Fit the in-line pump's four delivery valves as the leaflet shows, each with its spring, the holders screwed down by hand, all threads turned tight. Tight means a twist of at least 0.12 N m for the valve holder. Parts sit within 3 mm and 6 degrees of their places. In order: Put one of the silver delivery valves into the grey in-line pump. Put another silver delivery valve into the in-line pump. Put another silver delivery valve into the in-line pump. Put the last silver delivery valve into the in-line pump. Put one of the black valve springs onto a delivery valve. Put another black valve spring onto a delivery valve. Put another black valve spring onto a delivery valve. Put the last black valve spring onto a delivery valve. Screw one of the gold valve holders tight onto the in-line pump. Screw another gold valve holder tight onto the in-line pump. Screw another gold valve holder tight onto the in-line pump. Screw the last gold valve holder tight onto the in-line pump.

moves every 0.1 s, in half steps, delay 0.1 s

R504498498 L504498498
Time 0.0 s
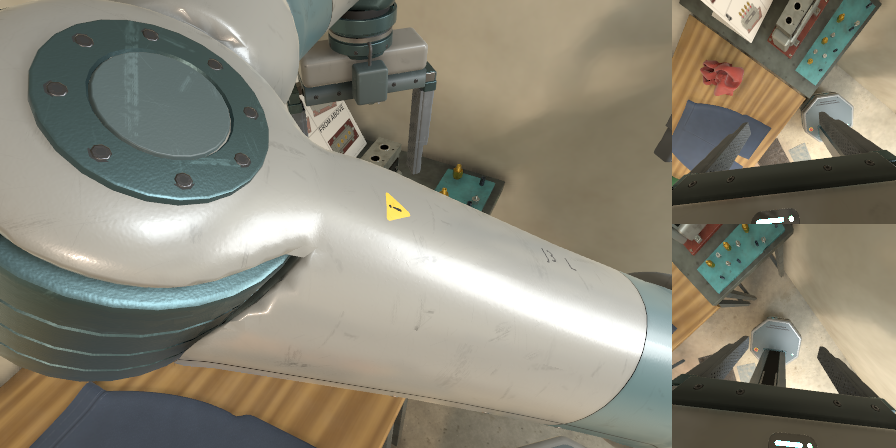C547 R622597372500600500597500522128e702500378 L503593358500600500597500522128e481525275

B499504503
B498513511
B496526522
B494539532
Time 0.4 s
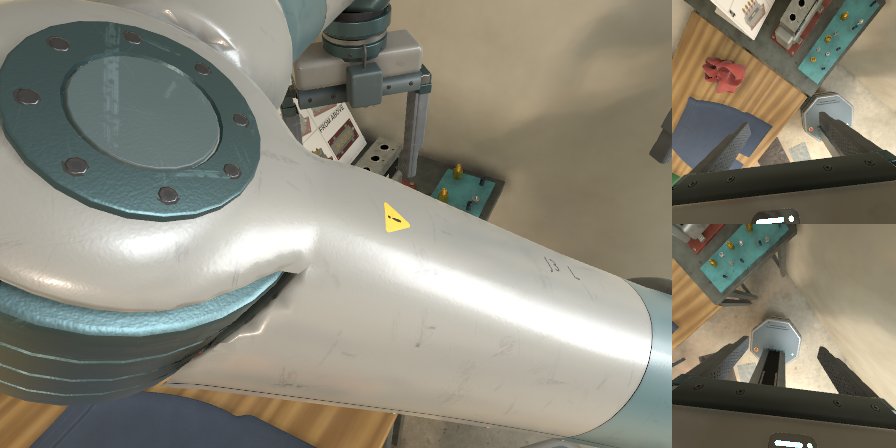C547 R616597370499600499597501526128e693500378 L497592352499600500597501526128e476525268

R486498492 B491548540
B490554546
B489556548
B490555547
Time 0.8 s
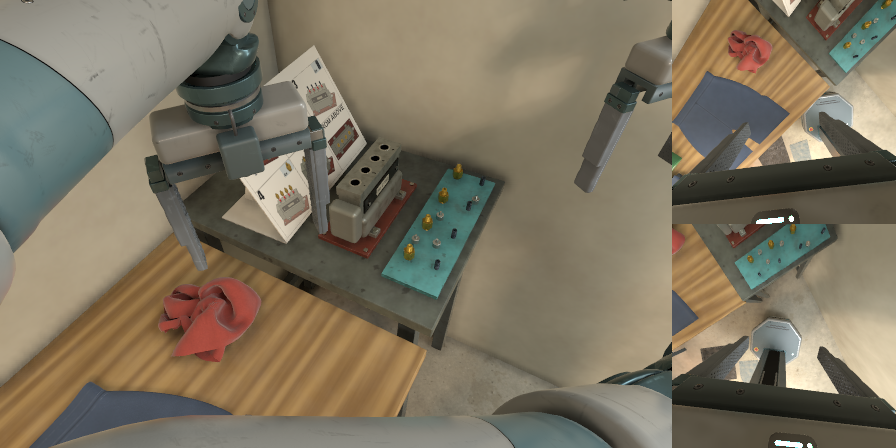C547 R580597356500600500592500538128e659500375 L465593322500600500592500538128e458525237

B491550543
B492543537
B494533529
L507496502 B496521519
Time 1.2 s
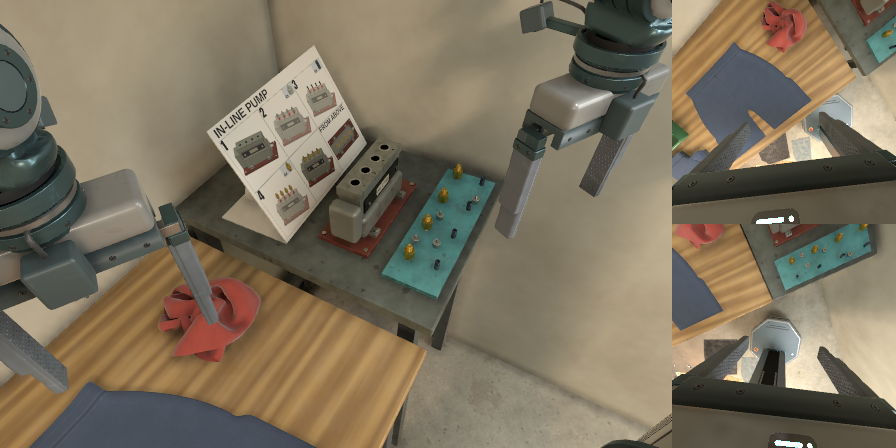C547 R557597343501600500588500548128e636500371 L446593297500600500588499548128e449524215

B499509508
hold
hold
hold
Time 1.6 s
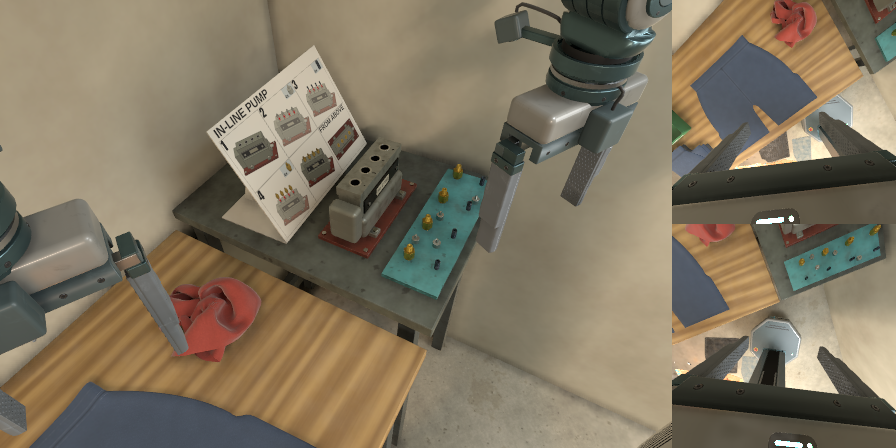C547 R553597341500600500587500550128e628500369 L443593292500600500587500550128e446524207

hold
hold
hold
hold
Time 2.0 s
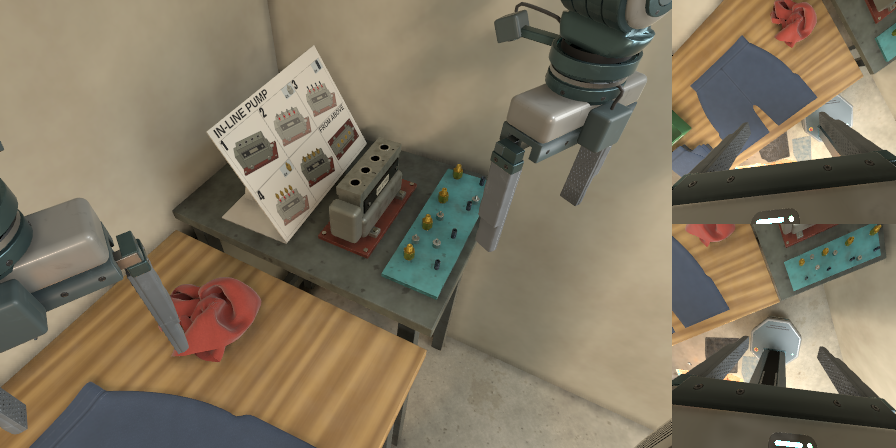C547 R552597340500600500587500550128e627500369 L442593291500600500587500550128e446525207

hold
hold
hold
hold
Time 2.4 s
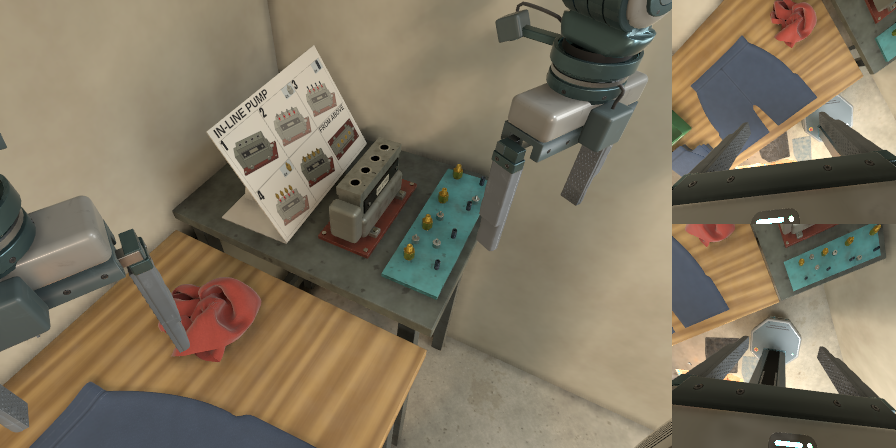C547 R553597341500600500587500550128e627500369 L443593292500600500587500550128e446525207

hold
hold
R499506516500496500500
R493514538500492500500
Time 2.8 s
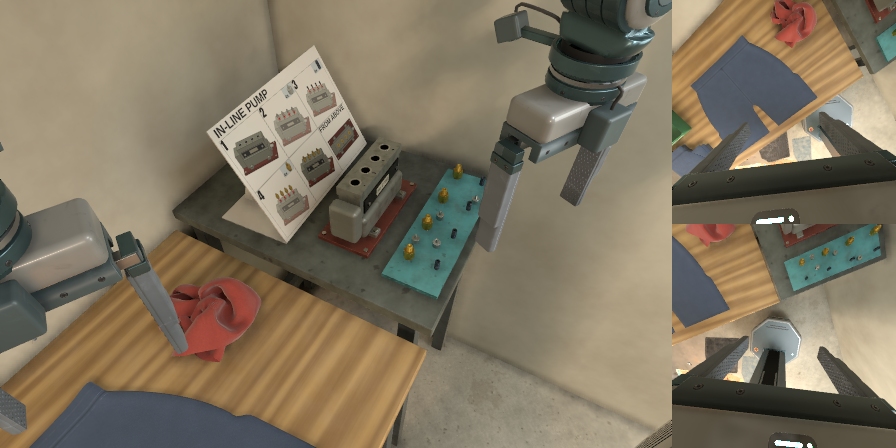C547 R552597341500600500586500550128e627500369 L442593292500600500587500550128e446525207

R480528570500488500500e488538544
R469538598500484500500e484552555
R461546617500482500500e480562563
R458550627501482502500e478568564
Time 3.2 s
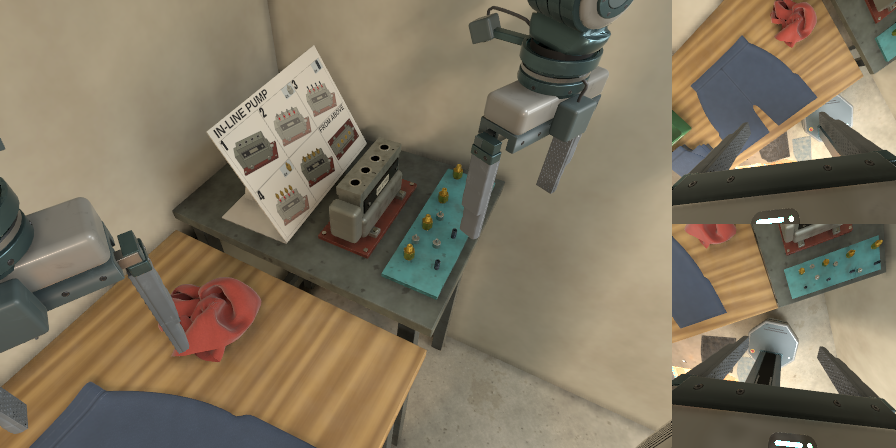C547 R548603354501600499582500557128e625507377 L442593292500600500587500550128e446525207

R459552631501482502500e477570562
R460554633503480500500e474570559
R460554633503480500500e471572554
R457554632503480500500e467572550
